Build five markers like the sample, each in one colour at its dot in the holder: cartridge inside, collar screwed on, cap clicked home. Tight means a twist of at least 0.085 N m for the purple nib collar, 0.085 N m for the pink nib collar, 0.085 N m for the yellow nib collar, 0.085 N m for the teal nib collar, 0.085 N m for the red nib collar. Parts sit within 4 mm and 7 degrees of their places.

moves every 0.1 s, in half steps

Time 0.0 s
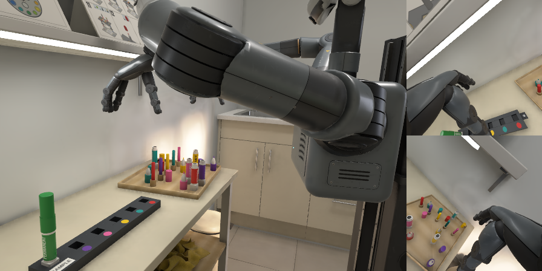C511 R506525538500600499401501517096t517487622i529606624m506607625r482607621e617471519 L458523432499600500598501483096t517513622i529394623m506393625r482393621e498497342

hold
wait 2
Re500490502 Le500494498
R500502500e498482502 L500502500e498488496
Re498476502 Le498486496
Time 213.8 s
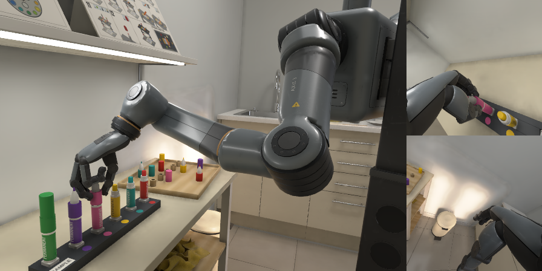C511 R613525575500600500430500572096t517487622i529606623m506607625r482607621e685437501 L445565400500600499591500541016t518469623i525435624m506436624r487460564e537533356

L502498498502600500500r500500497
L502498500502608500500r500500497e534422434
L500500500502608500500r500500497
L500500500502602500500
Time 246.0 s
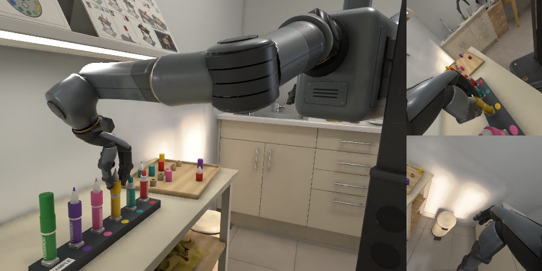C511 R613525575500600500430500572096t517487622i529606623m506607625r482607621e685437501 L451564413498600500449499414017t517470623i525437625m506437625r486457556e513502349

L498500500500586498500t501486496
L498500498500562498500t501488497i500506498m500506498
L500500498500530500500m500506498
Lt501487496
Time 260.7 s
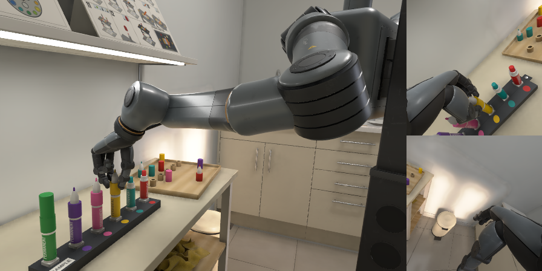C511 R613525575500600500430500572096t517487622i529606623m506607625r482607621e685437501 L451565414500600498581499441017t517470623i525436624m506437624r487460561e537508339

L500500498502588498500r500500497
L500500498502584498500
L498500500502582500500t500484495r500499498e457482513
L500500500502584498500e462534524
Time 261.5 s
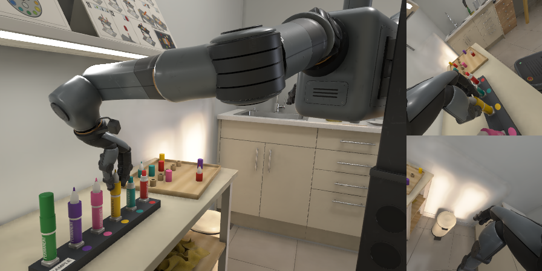C511 R613525575500600500430500572096t517487622i529606623m506607625r482607621e685436501 L451565413498600500456499410016t516470623i525437624m506437624r487458557e514500347

L500500500500594498500
L500500500500576498500e443494546
L500500500500544498500
L500500498498516498500
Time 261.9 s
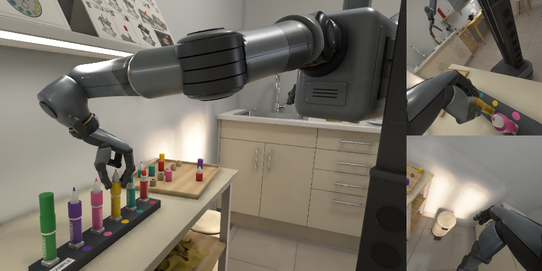C511 R613525575500600500430500572096t517487622i529606623m506607625r482607621e685436501 L451565413499600500421500439016t516470623i525437624m506437624r487458557e503499356

Lt502487496i500506498m500508497r500499499
L500500500500500500500t501490498i500504499m500506498
Lt501492498i500503499m500505498
L500498500t500497499i500501499m500502499
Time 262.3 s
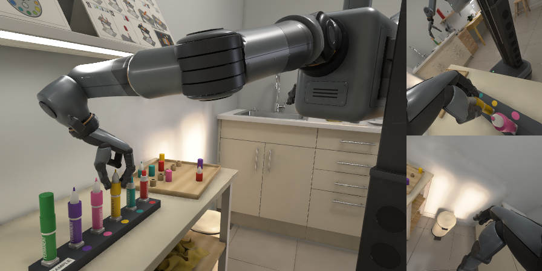C511 R613525575500600500430500572096t517487622i529606623m506607625r482607621e685436501 L451565413499600500421500439017t516470623i525436624m506437625r486457556e502499357

L500498500500498500500t500500499i500499500m500499500r500501501
L500498500500472500500t500501500i500499500m500499500
L502498500500440500500t500501500i500498500m500498500e534486464
L502500500500414500500t500502500i500498500m500498500
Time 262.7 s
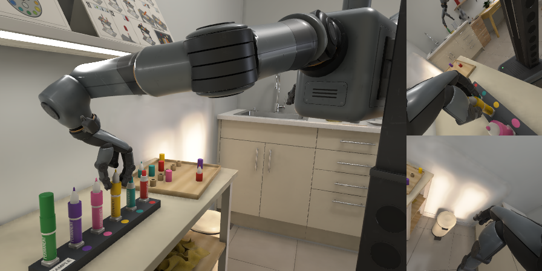C511 R613525575500600500430500572096t517487622i529606623m506607625r482607621e685437501 L451565413500600499443499418021t516472623i525434624m506435625r487458557e506498353

L502498500500400502500t500503500i500497500m500497500
L502498498500394502500t500502500i500499500
L500500500500396502500i500499500m500497499r500501504e571472452
L500500500500402502500t501501501i500499501m500498500r500502506e560470464
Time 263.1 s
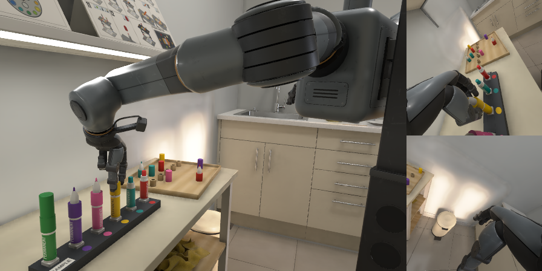C511 R613525575500600500430500572096t517487622i529606623m506607625r482607621e685437501 L451565413500600498517499402026t516475623i525432624m506431624r487459559e521494341

L500500502500412502500r500502506e562510474
L500500504502414502500i500499500r500501505e565552484
L500500502502414502500t500501500i500499500r500500504e560570496
L500498502500410502500
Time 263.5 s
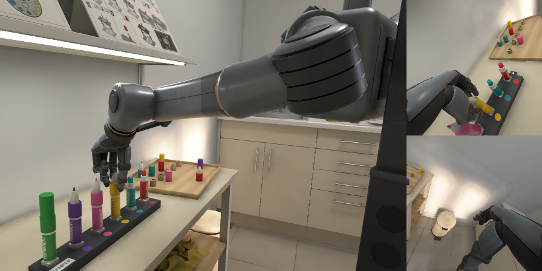C511 R613525575500600500430500572096t517487622i529606623m506607625r482607621e685437501 L451565413501600499574499433029t517476624i526431625m506430625r487460566e534501338

L500500504500402502500
L498500504498398502500
L498500504498396502500
L498500502498396502500
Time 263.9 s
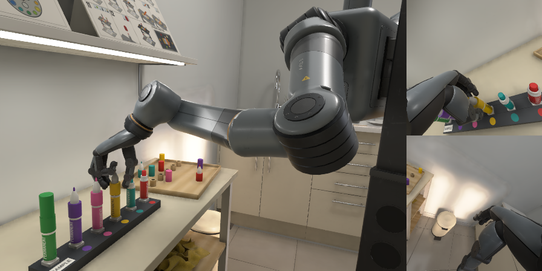C511 R613525575500600500430500572096t517487622i529606623m506607625r482607621e685436501 L451565414500600500600500503029t517476624i526430625m506430625r487460566e538521346

L498500502498408502500
L500500502498426502500e457542549
L500498502498458500500
L500498500498484500500
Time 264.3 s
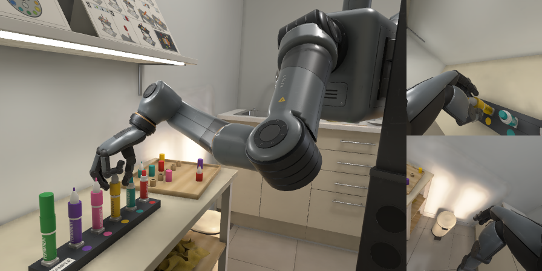C511 R613525575500600500430500572096t517487622i529606623m506607625r482607621e685437501 L451564414499600500589500546029t517476624i526430625m506430625r487460566e531530355

hold
hold
Lt500496500i500503500m500503500
L498502500t500494500i499506500m500505500
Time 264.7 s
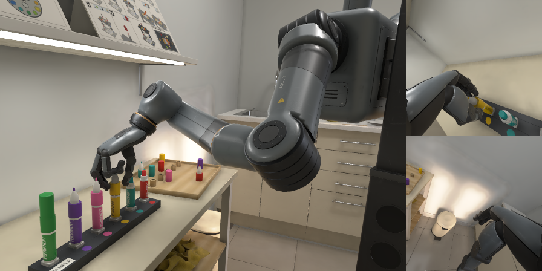C511 R613525575500600500430500572096t517487622i529606623m506607625r482607621e685437501 L451565414499600500588501547028t517476624i526431625m506431625r487460566e531531356

Lm500505500
Lt500498500i500502500m500502500
Lt501495499i500503499m500503499
L500500500500506500500t501488497i500506498m500505498r500500497
